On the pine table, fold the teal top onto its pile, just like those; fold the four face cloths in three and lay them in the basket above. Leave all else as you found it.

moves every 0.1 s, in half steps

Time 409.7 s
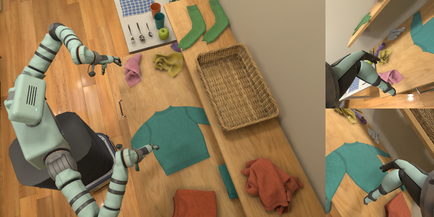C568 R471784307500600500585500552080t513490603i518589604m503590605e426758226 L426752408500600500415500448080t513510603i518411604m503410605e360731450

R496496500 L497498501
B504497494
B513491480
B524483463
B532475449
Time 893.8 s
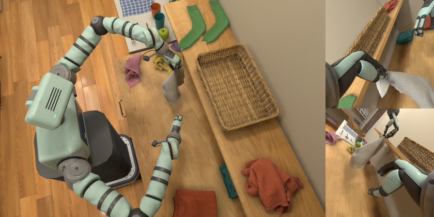C568 R508770337512593535529463588050t513508604i518570605m504571605e467732234 L507743399514599492412516544000t513473605i518460605m504461605e417719447

R500498496 L505506498503530503500
R500498496499500502500 L503506497503530503500
R500498496 L503506497504528502500
R500498496500498500500 L503508497502528501500
R500500496 L503510497501526503500
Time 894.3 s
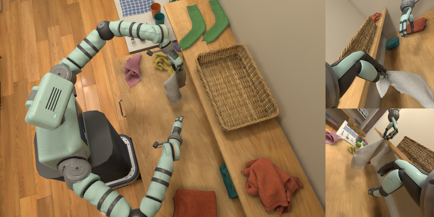C568 R508770336511593535529463588050t513508604i518570605m504571605e467733233 L509745399510599491425513565000t513473605i518460605m504461605e423724443

L502508496503524503500
R499498497498498499500 L501510498504522502500
R499498497497498501500 L501510498502522501500
R500498500 L499512497502520501500
R500498500500498500500 L499514497504516502500
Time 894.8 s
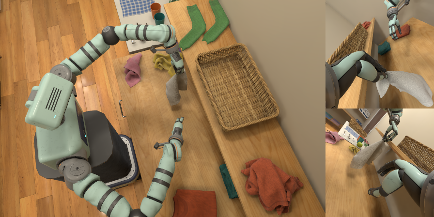C568 R509771335510593534528464589050t513508604i518570605m504571605e467733233 L510749398505599491443510582000t513473605i518460605m504461605e428727439

R498500499 L499512497502514501500
R496500498498498499500 L497512497502514501500
R496500498 L497514497502510501500
R498502499497498501500 L495516497500508500500
R497504501497496501500 L488518497500506500500
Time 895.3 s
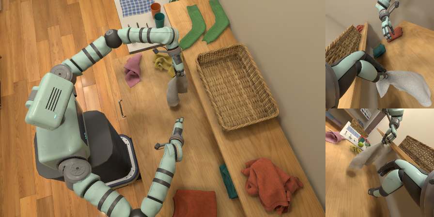C568 R509772334510594533526465590050t513508604i518570605m504571605e467734233 L510754397504600492452508587000t513473605i518460605m504461605e430730436

R497508503497494501500 L477526494500504500500e489512515
R497512505497494501500 L464532488500504500500
R495514506497494501500 L452534485500504500500
R495514506497494501500 L448534485
R496512505497494501500 L451534486
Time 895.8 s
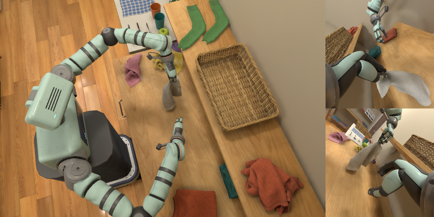C568 R509775335507595531522468592050t513508604i518570605m504571605e469737235 L502762394504600493456508589000t514473605i518460605m504461605e424734444

R497512505496494498500 L455532488
R497510505496494498500 L455528488
R496508505497496501500 L458528487
R496506505497496501500 L458526487
R497506505498496499500 L458526487
